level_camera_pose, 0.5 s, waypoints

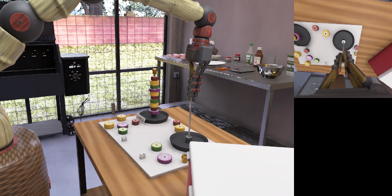R 177 251 927, -12 99 -7, 57 2 -82, 5. Camera 487, 0 29 96, 100 -1 0
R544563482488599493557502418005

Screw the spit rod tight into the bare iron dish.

R544563482488599493558501418014
